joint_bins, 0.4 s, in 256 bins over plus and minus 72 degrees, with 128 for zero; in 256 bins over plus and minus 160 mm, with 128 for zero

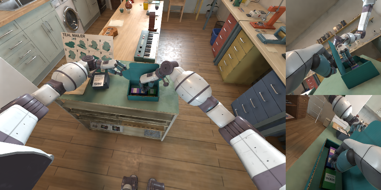R joints 53 23 -51 91 71 -68 -42, 638 62 856, 0 8 -100, 7 99 8, 0, tips 20 55 151, 30 63 154, 6 61 153. L joints 53 43 -45 66 143 -73 -98, 708 225 922, 6 -72 -69, -6 68 -73, 0, tips 21 -50 153, 30 -65 155, 6 -63 154. Torso joints 538. Base. Head 8 55. Camera 137 9 1505, 57 8 -82, 14 -99 0

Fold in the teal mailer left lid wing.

128 128 128 128 128 128 128 0 128 128 128 128 129 128 128 128 128 121 133 129 139 129 134 128 0 128 128 128 128 128 128 128 128 128 128 128 128 128 128 128
